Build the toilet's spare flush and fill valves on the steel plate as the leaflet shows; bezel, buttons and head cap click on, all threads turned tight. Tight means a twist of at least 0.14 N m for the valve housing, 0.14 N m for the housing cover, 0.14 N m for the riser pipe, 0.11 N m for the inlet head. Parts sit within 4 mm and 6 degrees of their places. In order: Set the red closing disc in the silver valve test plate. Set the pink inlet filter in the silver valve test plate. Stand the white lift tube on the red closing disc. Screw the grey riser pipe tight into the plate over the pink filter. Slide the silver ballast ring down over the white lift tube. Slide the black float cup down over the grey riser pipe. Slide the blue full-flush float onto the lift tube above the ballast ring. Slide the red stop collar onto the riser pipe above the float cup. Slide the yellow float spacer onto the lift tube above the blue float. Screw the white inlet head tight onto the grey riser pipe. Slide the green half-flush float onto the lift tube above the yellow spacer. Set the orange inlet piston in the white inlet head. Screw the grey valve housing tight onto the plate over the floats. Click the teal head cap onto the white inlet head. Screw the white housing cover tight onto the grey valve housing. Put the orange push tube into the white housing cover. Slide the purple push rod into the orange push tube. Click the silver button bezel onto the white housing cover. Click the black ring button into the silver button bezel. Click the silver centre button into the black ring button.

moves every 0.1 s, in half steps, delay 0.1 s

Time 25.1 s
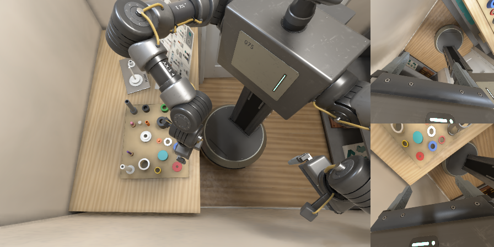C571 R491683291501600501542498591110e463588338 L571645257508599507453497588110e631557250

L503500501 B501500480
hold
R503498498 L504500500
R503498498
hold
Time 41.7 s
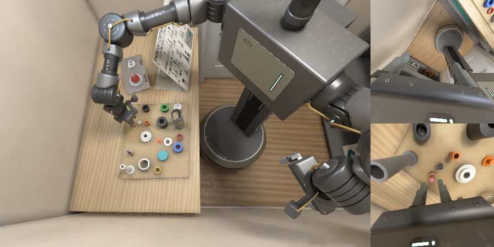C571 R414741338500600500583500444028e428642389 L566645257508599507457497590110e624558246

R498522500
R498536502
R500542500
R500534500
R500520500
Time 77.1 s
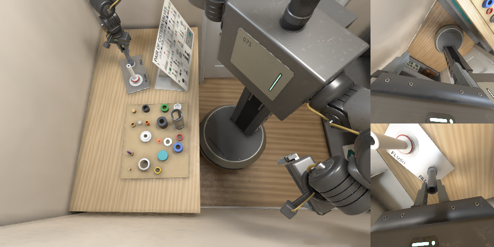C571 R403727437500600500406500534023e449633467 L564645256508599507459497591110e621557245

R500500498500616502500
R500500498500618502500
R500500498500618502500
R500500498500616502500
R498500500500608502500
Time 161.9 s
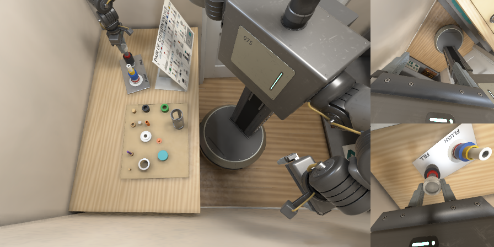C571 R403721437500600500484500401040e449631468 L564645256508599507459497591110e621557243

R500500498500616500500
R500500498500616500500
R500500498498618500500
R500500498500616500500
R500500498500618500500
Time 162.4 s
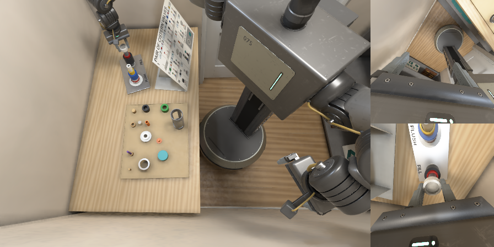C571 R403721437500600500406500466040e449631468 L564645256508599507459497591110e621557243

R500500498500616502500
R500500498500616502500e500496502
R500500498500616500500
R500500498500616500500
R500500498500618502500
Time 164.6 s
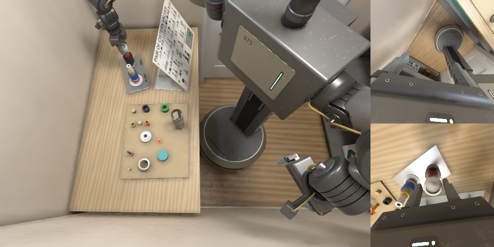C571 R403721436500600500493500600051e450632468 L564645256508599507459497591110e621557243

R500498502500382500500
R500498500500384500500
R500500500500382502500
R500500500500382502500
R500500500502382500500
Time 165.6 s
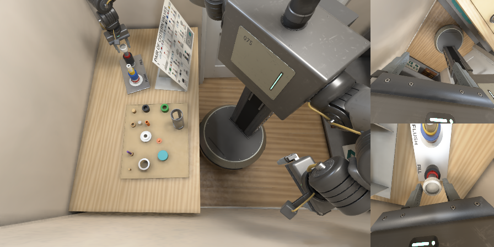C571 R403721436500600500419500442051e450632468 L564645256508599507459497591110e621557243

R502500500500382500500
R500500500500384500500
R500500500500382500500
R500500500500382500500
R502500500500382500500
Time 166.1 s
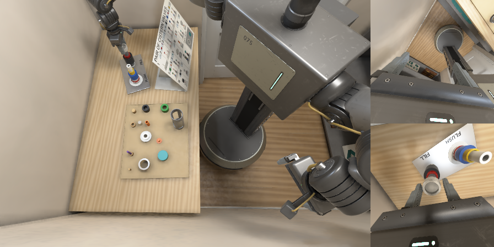C571 R403721436500600500512500401051e450631468 L564645256508599507459497591110e621557243

R500498500500394500500
R500498500500420500500
R500500500500448500479
R500500500500476500500
R500500500
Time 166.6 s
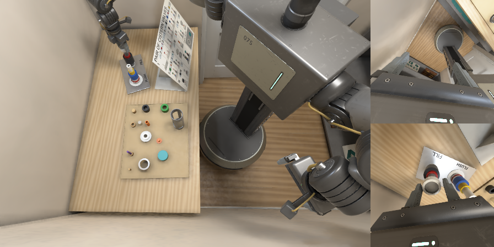C571 R403721436500600500581500441051e450631468 L564645256508599507459497591110e621557243

hold
hold
hold
R502500500500518500500
R502500500500564500500
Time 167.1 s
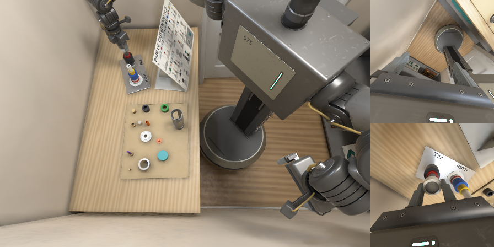C571 R403721436500600500582500442041e450631468 L564645256508599507459497591110e621557243

R502500500500604500500
R502500500500622500500
R502500500500626500500e498496500
R502500498500626500500
R502500498500624500500
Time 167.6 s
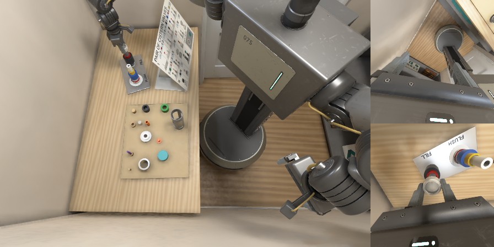C571 R403721437500600500500500400041e450631468 L564645256508599507459497591110e621556243

R502500498500624500500
R502500498500624500500
R502500498500624500500
R502500498500624500500
R502500498500624500500
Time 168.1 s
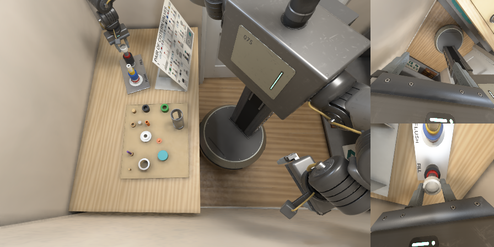C571 R403721437500600500410500456041e450632468 L564645256508599507459497591110e621556243

R502500496500626500500
R502500496500624500500
R500500496500624500500
R500500496500626500500e498496500
R500500498500626500500
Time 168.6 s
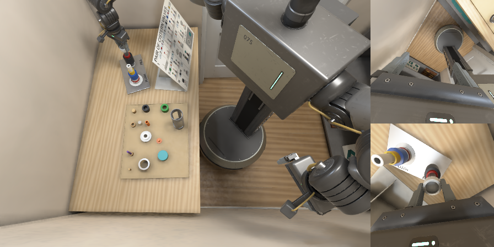C571 R403721437500600500421500562041e450632468 L564645256508599507459497591110e621556243

R500500498500624500500
R500500498500616500500
R500500498500600500500
R500500498500580500500
R500500498500558500500
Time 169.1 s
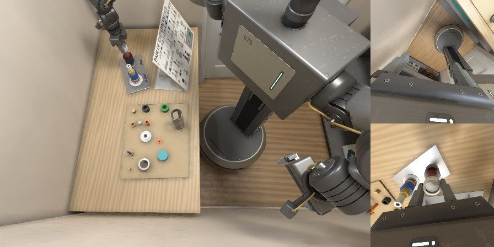C571 R403721436500600500510500599041e450632468 L564645256508599507459497591110e621556243

R500500498500538500500
R500500498500520500500
hold
hold
R500500498500500500513
hold
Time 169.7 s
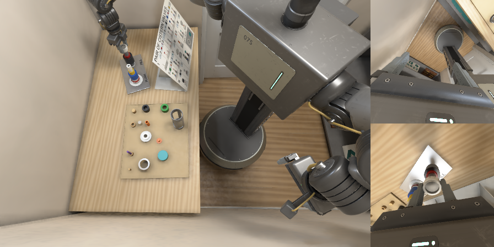C571 R403721436500600500533500594041e450632468 L564645256508599507459497591110e621556243

hold
R500500500
R500498502
R500486502
R500468500500500500504
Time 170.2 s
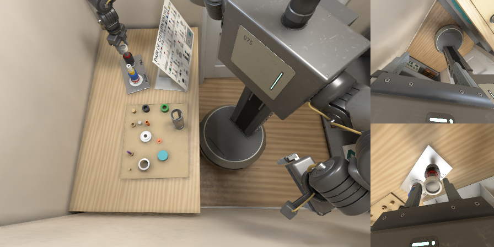C571 R403721436500600500533500594054e450632468 L564645256508599507459497591110e621556243

R502462496
R502464490
R504468486500498500500
R502470484
R504472486500498500500e496482496 Le500502500
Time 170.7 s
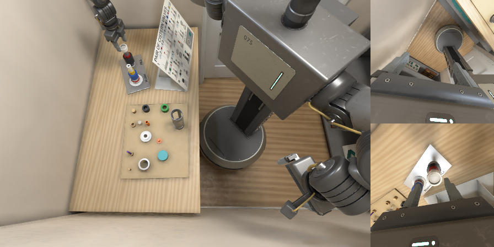C571 R404712434500600500532500595058e450631469 L564645256508599507459497591110e621556243

R506470476500494500500e492472492 Le500502502
R517464446500484500500e484466484 Le502500502
R529464416500474500500e478466468
R539478401502466500500e471472464
R543494399500462500500e469478456
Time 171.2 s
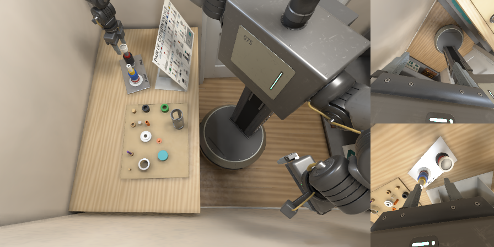C571 R408704421499600500519500598058e447624466 L564645256508599507459497591110e621556243

R549508401500456498500e465482447
R553518403500454498500e463482441
R557526407498452498500e465490441
R559530409498450500500e465496433
R563536413498448500500
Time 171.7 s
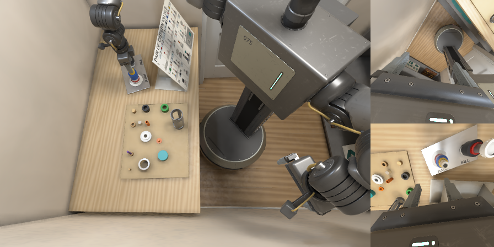C571 R422708396500600501479499598058e438619452 L564645256508599507459497591110e621556243

R567540417498448498500
R567544421500448498500
R567550427500450500500
R571556431498454500500
R571562437498456498500
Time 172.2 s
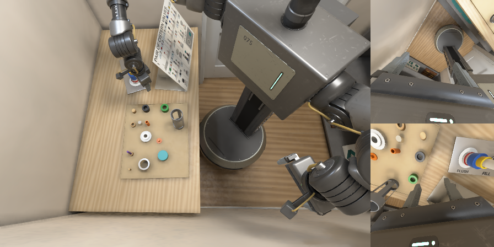C571 R439720375499600501437499578058e429623430 L564645256508599507459497591110e621556243

R567566443500460500500
R563574451500466500500
R553576463498474500500
R538574475498480500500
R522556488
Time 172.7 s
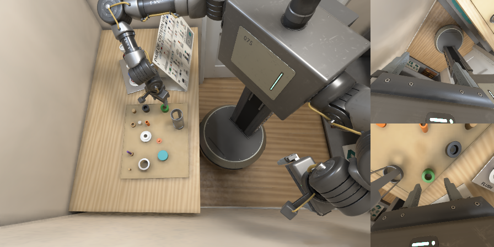C571 R455738362500600500416499555058e427637408 L564645256508599507459497591110e621556243

R508536496
R502516500
hold
hold
R500500500 Le506510508
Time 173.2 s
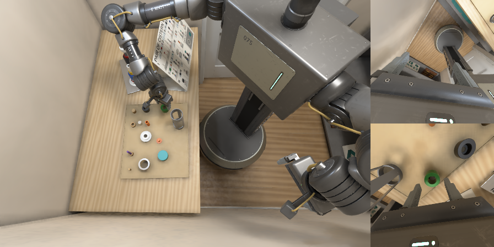C571 R457745361499600500415500552058e428644404 L564645256508599507459497591110e621556243

R500510500
R500522500
R498534500
R500542500
R500536500
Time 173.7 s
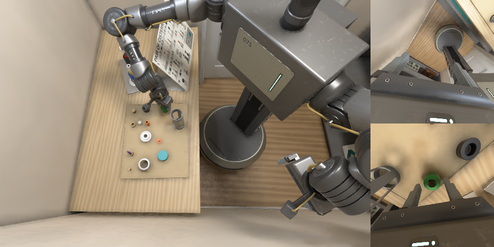C571 R457750361499600500415499552058e428648404 L564645256508599507459497591110e622558244

R500522500
R500510500
hold
hold
R500500500500500498474
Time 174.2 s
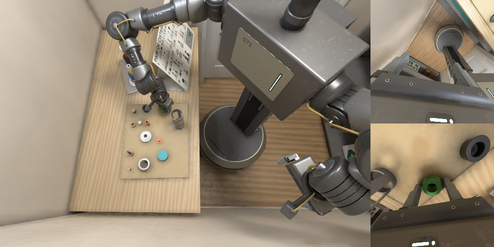C571 R457755361499600500415500552058e429651404 L564645256508599507459497591110e622558244

hold
hold
hold
hold
hold
R500484500
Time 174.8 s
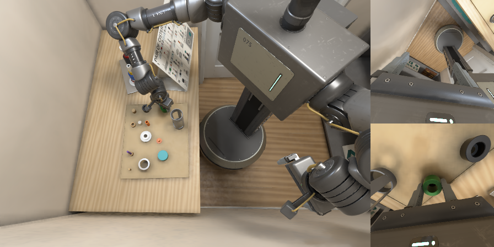C571 R457755361500600500415500552043e429651404 L564645256508599507459497591110e622558244

R500462500
R500432502
R496412506e488432510
R488400514
R480400524
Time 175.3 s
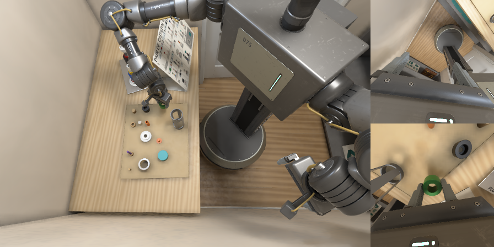C571 R456739362500600499415500552043e427643406 L564645256508599507459497591110e622558244

R467408536
R455416545
R445428557
R441440565
R435454571e527468598
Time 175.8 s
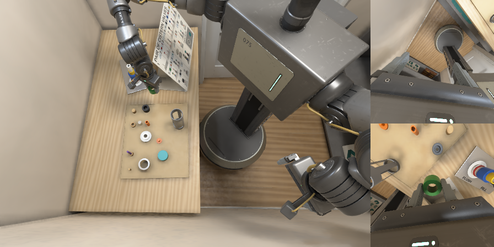C571 R445717373500600500415501552043e428626424 L564645256508599507459497591110e622558244

R431464573
R429476575
R427484577
R427494577
R429504575
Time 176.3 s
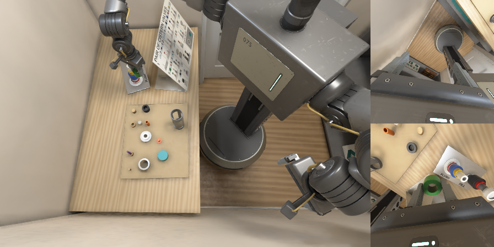C571 R427710393501600499415501552043e436622447 L564645256508599507459497591110e622558244

R433514571
R443522561
R461524539
R480522520
R494514508
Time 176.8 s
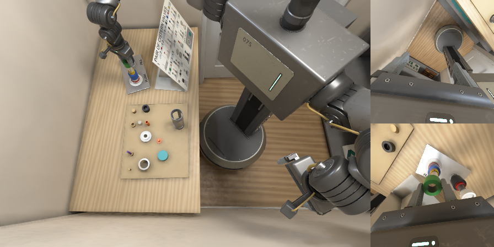C571 R413714408501600500415501552043e441625457 L564645256508599507459497591110e622558244

R498504502500500502500
R500500500
hold
hold
R500504498
R500510496
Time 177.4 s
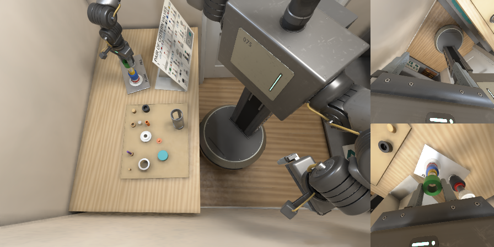C571 R412716408500600500415500552043e441626457 L564645256508599507459497591110e622558244

R500514498
R500520500e496498494 Le500502500
R500534500
R500546500
R500542500
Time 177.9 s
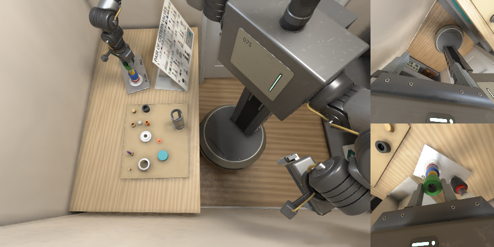C571 R412721408500600500415500552043e440627455 L564645256508599507459497591110e622558244

R500528500500500500513
R500514500
hold
hold
hold
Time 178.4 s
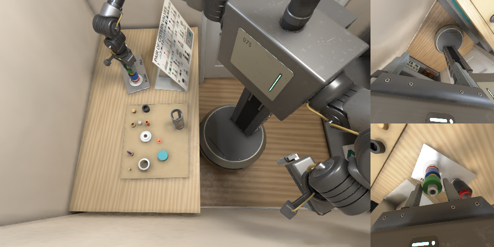C571 R412727408500600500415500552056e439629454 L564645256508599507459497591110e622558244

hold
R500482500
R500464498
R502446494
R508440484
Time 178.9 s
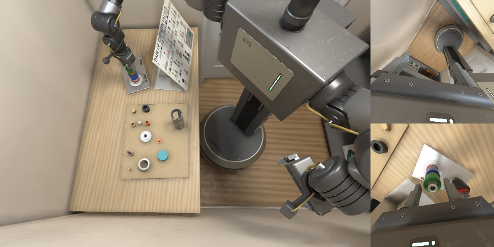C571 R412723408500600500415500552056e440628455 L564645256508599507459497591110e622558244

R519454456500498500500
R529476426500496500470
R537496407500494500500e465484429
R541510399500492500500
R541520399500490498500
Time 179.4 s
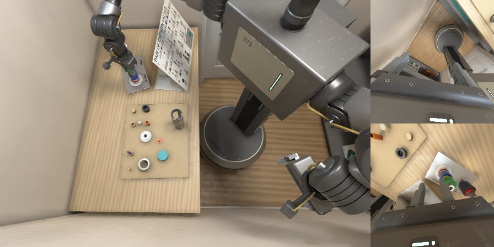C571 R419715391499600500413499550029e436624447 L564645256508599507459497591110e621558244

R543528403500488498500
R541530403500488500500
R541532403500488500500e475512400
R539532403498488500500e483514398
R539534403498488500500e489522398
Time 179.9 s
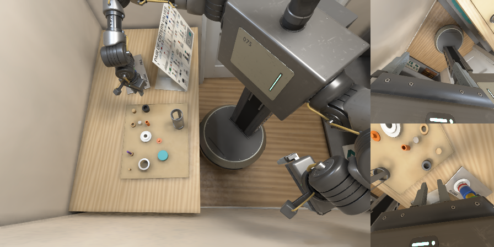C571 R430723366500600500408500540026e428626422 L564645256508599507459497591110e621558244

R541538403500488500500e496528392
R539538405500488500500e502530392
R539540407498488500500e507530400
R539540405498488500500e515532398 Le498498498
R539542407500490500500e521532400
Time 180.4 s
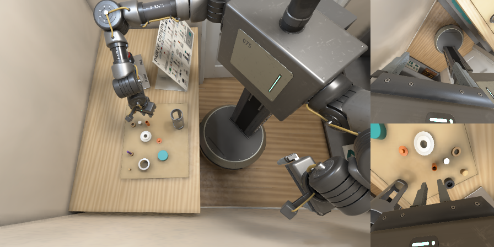C571 R440733340500600500405500530026e427633394 L564645256508599507459497591110e622558245

R539542407500490500500e529534398
R535544416500492500500e531536412
R531538424498494500500e531534426
R523530448e525524446
R514518468e516514468
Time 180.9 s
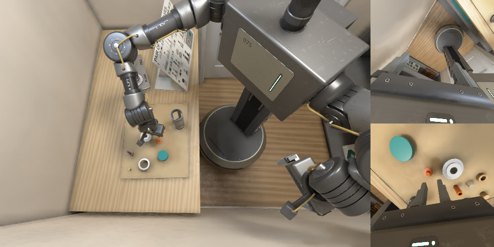C571 R449744318500600500403500523026e434642370 L564645256508599507459497591110e622558244

R504508486
hold
hold
hold
R500512502
R500524502
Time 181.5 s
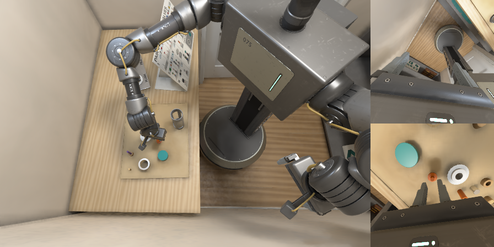C571 R450745315500600500403500523026e436644365 L564645256508599507459497591110e622558244

R500536502
R498540500
R500534500
R500520500
R500510500
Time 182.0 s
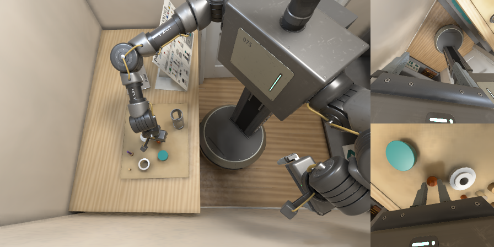C571 R450754316500600500403500523026e438650365 L564645256508599507459497591110e622558244

hold
hold
R500498502500500500474
hold
R500500500
hold
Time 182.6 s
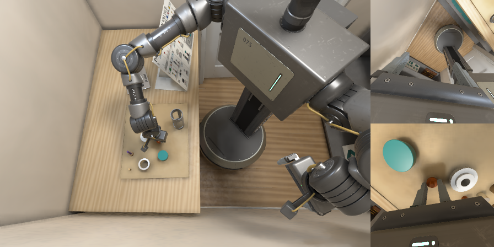C571 R450755316500600500403500523022e438651365 L564645256508599507459497591110e622558244

hold
hold
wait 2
R498486504
R494468514
R485450538
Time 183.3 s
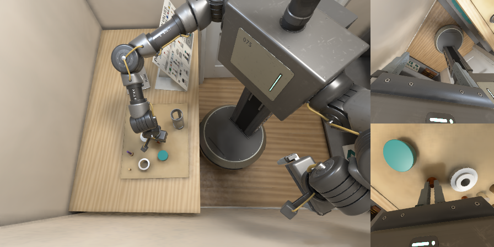C571 R450754316500600500403500523011e438650365 L564645256508599507459497591110e622558244

R477442566e463450567
R469438584e461446583
R465442592e467450590
R465446594
R463448593
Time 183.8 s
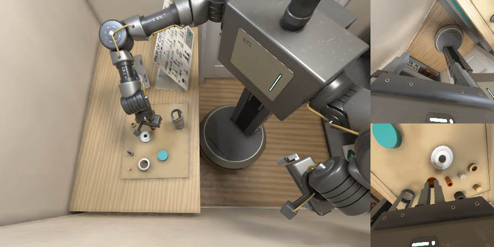C571 R444739332500600500403500523011e429638382 L564645256508599507459497591110e622558244

R463452593
R463450595
R465452596
R463456597e507464604
R463458597e513464604
